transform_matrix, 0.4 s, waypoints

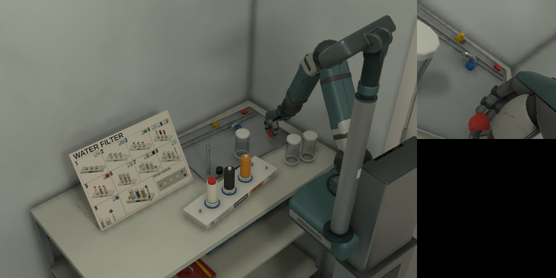R 561 -119 93, 0 0 -100, 97 -26 0, 23, tips 14 27 124, 24 64 126, 6 66 125. Base. Camera -696 1084 1378, 65 -46 -61, -58 -81 -1
matrix: 0.257 0.967 0.003 0.561 0.967 -0.257 -0.003 -0.119 -0.002 0.003 -1.000 0.093; gripper: 0.023; thumb: 0.014 0.027 0.124; index: 0.024 0.064 0.126; middle: 0.006 0.066 0.125
base: 0.000 0.000 0.000

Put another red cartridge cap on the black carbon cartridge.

matrix: 0.015 1.000 -0.001 0.511 1.000 -0.015 -0.002 0.008 -0.002 -0.001 -1.000 0.149; gripper: 0.008; thumb: 0.016 0.039 0.122; index: 0.023 0.058 0.124; middle: 0.006 0.062 0.124
